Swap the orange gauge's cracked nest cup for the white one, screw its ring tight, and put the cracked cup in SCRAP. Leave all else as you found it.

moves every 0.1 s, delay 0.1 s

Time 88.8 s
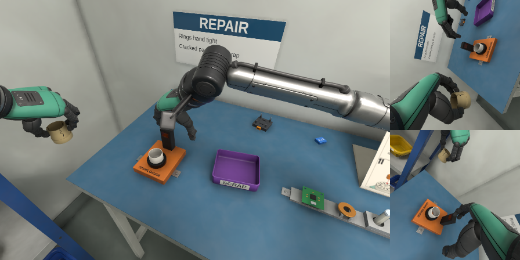C541 R492580346512597520418499557076t515501624i523592625m506592626r490540566l478539560e583542294 L421575341468587538423500436034t515480624i524432625m506430626r490457556l478458551e372535237 E501532

R549486496503502496500e536492480
R549486497503502497500e535493477
R549487496503502497500
R549486496504502496500
R549486496504502496500
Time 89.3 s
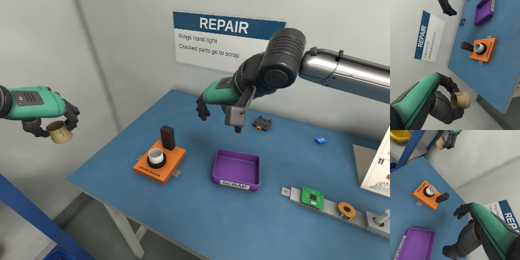C541 R519573344519595526420499560076t515501624i523592625m506592626r490540566l478539560e603538282 L421575341468587538423500436034t515480624i524432625m506430626r490457556l478458551e372536237 E501532

R549486496503502497500
R549486497503502497500
R549486497503502496500
R549485497503502496500
R548486496503502497500
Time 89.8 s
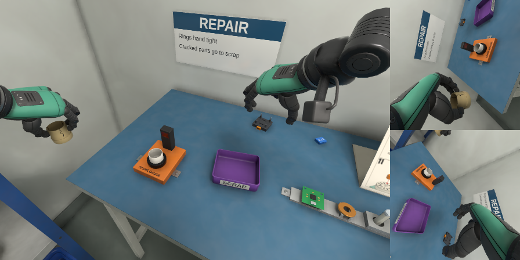C541 R546565342525591532422500562076t515501624i523592625m506592626r490540566l478539560e618536264 L421575341468587538423500436034t515480624i524432625m506430626r490457556l478458551e372536237 E501532

R548486496503502497500
R546487496503502497500
R543488497503502497500
R537489497503501497500
R531491498502501498500
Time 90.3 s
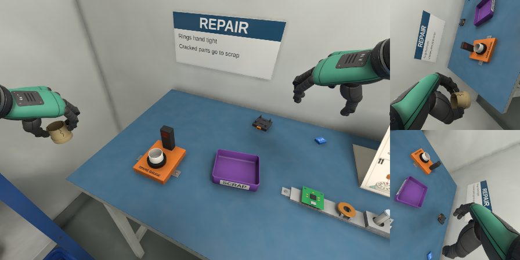C541 R571558340531588537424500565076t515501624i523592625m506592626r490540566l478539560e626535246 L421575341468587538423500436034t515480624i524432625m506430626r490457556l478458551e372536237 E501532

R519495499501501499500
hold
hold
hold
hold
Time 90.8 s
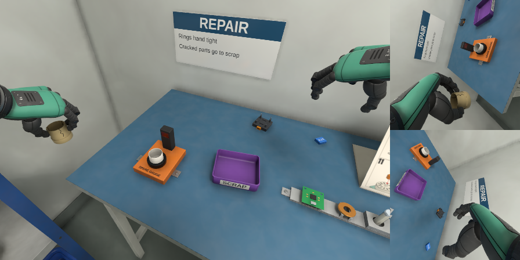C541 R578556340532587538424500565076t515501624i523592625m506592626r490540566l478539560e627535241 L421575341468587538423500436034t515480624i524432625m506430626r490457556l478458551e372536237 E501532

R500499499 L514500499500503500500
L529500499500506500500
L540500499500509500500
L547501499500510500500
L551501498500511500500
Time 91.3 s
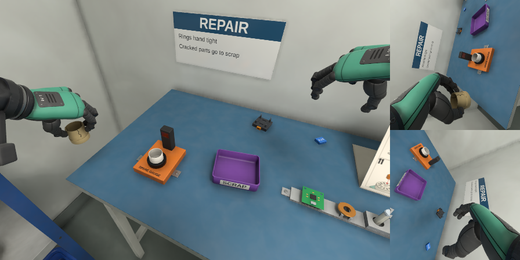C541 R577556340533587538424500565076t515501624i523592625m506592626r490540566l478539560e627535241 L435575340472587541417500444034t515480624i524432625m506430626r490457556l478458551e373537243 E501532

L552501498500512500500
L553500498500512499500
L553501498500511499500
L552501498500511500500i500507499m499509497e519507537
L552501498500512500500e520505536
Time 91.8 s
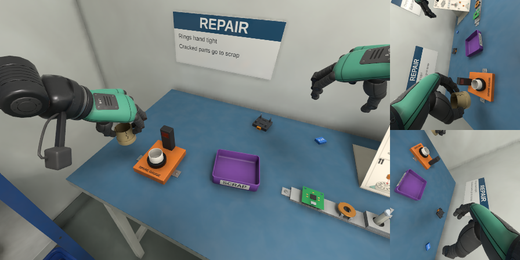C541 R577556340533587538424500565076t515501624i523592625m506592626r490540566l478539560e627535241 L464575339481587546407500463034t515480624i524432625m506430626r490457556l478458551e379543261 E501532

L552500498500512499500
L552501498500512499500
L552501499500512500500
L552502498500511500500
L552505498500511499500
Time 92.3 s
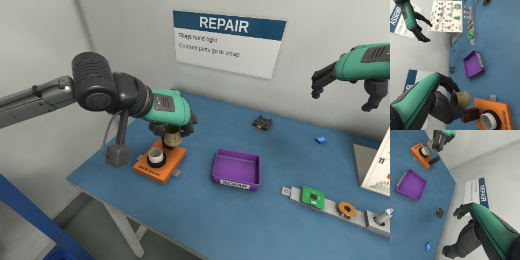C541 R577555340533587538424500565076t515501624i523592625m506592626r490540566l478539560e627535241 L489576338491587548402499482034t515480624i525432625m505430626r490457556l478458551e393547280 E501532

R500500500 L550509498501511499500e533505524
L549514498501509499500e533505521
L547516498500508499500
L543518499500507500500
L538517499500506500500
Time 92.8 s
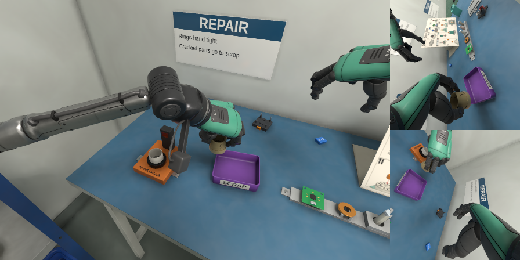C541 R577556340533587538424500565076t515501624i523592625m506592626r490540566l478539560e627535241 L520583336501587549400500502034t515480624i525432625m505430626r490457556l478458551e412550294 E501532

L531514499501505499500
L525511499501505499500
L514506499
L504502499
hold
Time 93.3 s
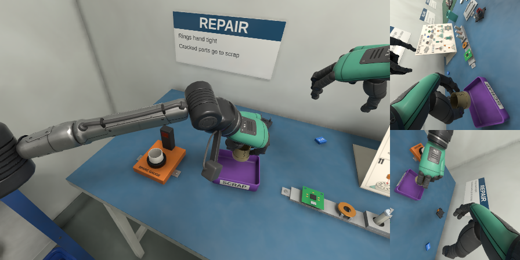C541 R577556340532587538424500565076t515501624i523592625m506592626r490540566l478539560e627535241 L533588336505587549400500510034t515480624i525432625m505430626r490457556l478458551e425554298 E501532

hold
hold
hold
L498511503
L497523505
L496530506
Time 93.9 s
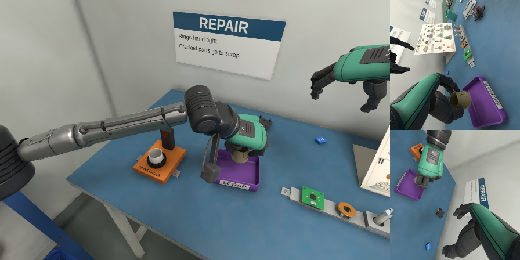C541 R577556340532587538424500565076t515501624i523592625m506592626r490540566l478539560e627535241 L532592337505587550400500510034t515480624i525432625m505430626r490457556l478458551e424555297 E501532

L496530505
L497528503
L499524501
L499518500e501505499
L500513499
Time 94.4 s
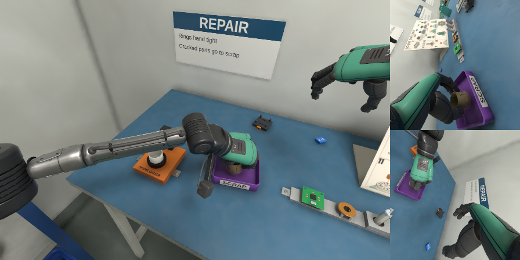C541 R577556340532587538424500565076t515501624i523592625m506592626r490540566l478539560e627535241 L531606339505587549400500510034t515480624i525432625m505430626r490457556l478458551e424562295 E501532

L500507500
L500502500
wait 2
L500500500
L500502500
L500503499
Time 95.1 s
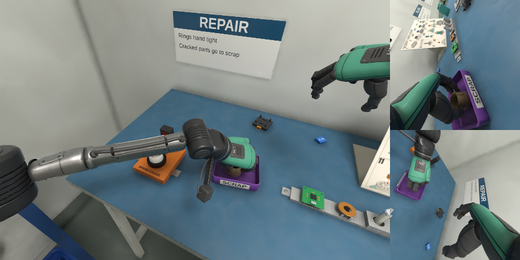C541 R577556340532587538424500565076t515501624i523592625m506592626r490540566l478539560e627535241 L531609338505587549400500510034t515480624i525432625m505430626r490457556l478458551e424563295 E501532

L500503499
L499503500
L500499500
hold
hold
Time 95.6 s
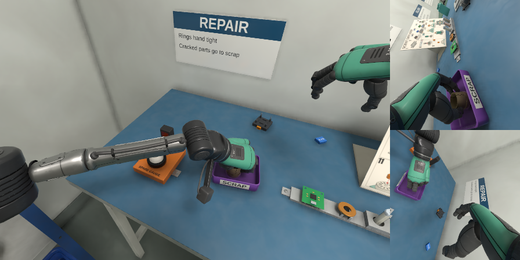C541 R577556340532587538424500565076t515501624i523592625m506592626r490540566l478539560e627535241 L531610338505587549400500510034t514480624i525432625m505430626r490457556l478458551e424563295 E501532

hold
hold
hold
L499500500t501489498i499505499m501506498
Lt500497500i500501500m500501500
Lt500501500i500499500m500499500
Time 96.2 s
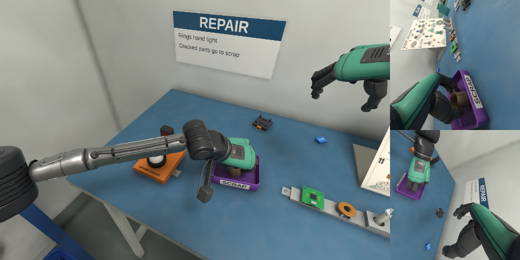C541 R577556340532587538424500565076t515501624i523592625m506592626r490540566l478539560e627535241 L531610338505587549400500510034t514480624i525432625m506430626r490457556l478458551e424563295 E501532

Lt500501500i500498500m499499500
L500500500t500502500i500498500m500498500
Lt500502500i500497500m500498500
Lt500506500i500492500m500493500r500501502l500501501
Lt501509500i500488500m500489499r500503503l501503503
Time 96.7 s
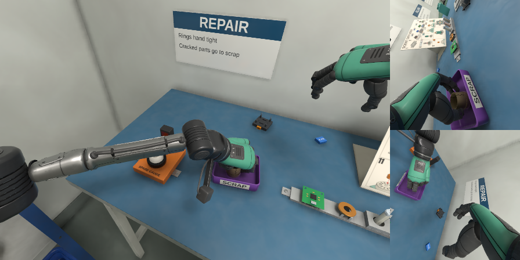C541 R577556340532587538424500565076t515501624i523592625m506592626r490540566l478539560e627535241 L531610338505587549400500510040t514482624i525429626m505427626r490457556l478458551e424563294 E501532

Lt501506500i499490500r500502506l500502505
Lr500501504
Lm501499500r500500503l500500502
Lr500500502l500499503
L500496500r500500502
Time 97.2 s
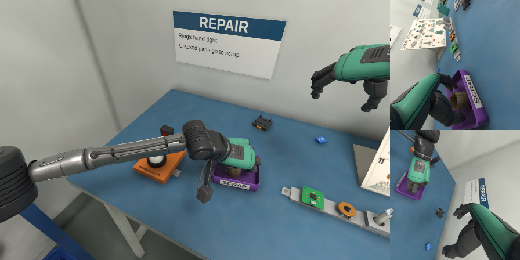C541 R577556340532587538424500565076t515501624i523592625m506592626r490540566l478539560e627535241 L531610338505587549400500510058t515490624i524417626m506416625r490460562l478461556e424563294 E501532

L500486500r500500502
L500475500r500500502l501500501
L500463500r500500502
L498456497r500500502
L490455489l500501501
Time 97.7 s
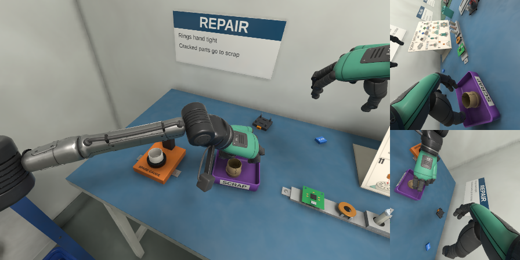C541 R577556340532587538424500565076t515501624i523592625m506592626r490540566l478539560e627535241 L531597338505587550400500510058t515490624i524417626m506417625r490460565l479460558e424559296 E501532

L483460480
L478468474
L476475472e475487492
L478481475e477488491
L482484479
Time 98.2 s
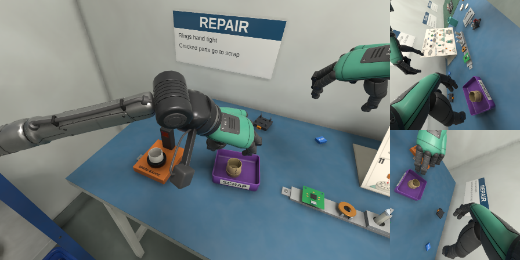C541 R577556340532587538424500565076t515501624i523592625m506592626r490540566l478539560e627535241 L522580328505586550400500510058t515490624i524417626m506417625r490460566l478461559e413551294 E501532

L486487483
L490491487
L494495494499500500500
L498499498
hold
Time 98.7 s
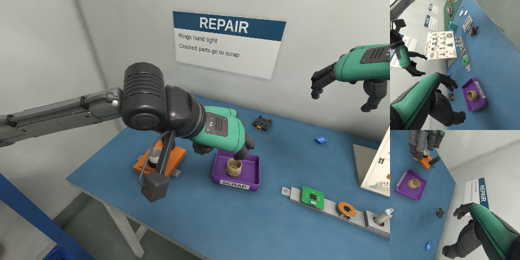C541 R577556340532587538424500565076t515501624i523592625m506592626r490540566l478539560e627535241 L515575320505587549400500510058t515490624i524417626m506417625r490460566l478461559e406548291 E501532

hold
hold
hold
hold
hold
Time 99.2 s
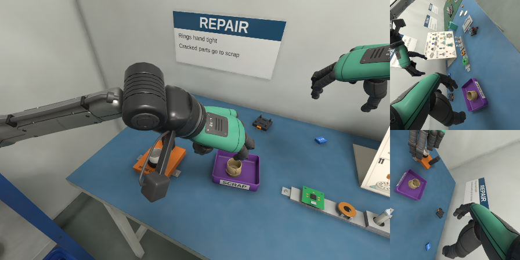C541 R577556340532587538424500565076t515501624i523592625m506592626r490540566l478539560e627535241 L515575320505587549400500510058t515490624i524417626m506417625r490460566l478461559e406548291 E501532

hold
hold
hold
hold
hold
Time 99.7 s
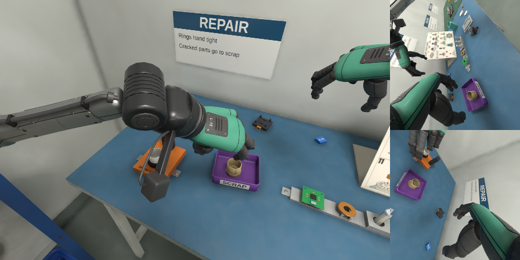C541 R577556340532587538424500565076t515501624i523592625m506592626r490540566l478539560e627535241 L515575320505587549400500510058t515490624i524417626m506417625r490460566l478461559e406548291 E501532

done
